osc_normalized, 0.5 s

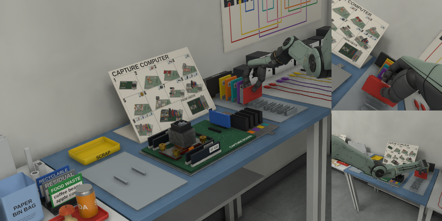R 774 -349 887, 29 11 -95, 96 -1 29, 12, tips 20 40 149, 31 71 150, 8 71 149, -13 50 69. Base. Camera -389 1007 1493, 74 -56 -36, -63 -76 -11

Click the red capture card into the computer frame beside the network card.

[-0.067, 0.286, 0.137, 0.007, 0.049, -0.346, 1.00, 0.000, 0.000, 0.000, 0.000, 0.000, 0.000, 0.000, 0.000, 0.000, 0.000, 0.005, -0.010, 0.000, 0.000, 0.000]
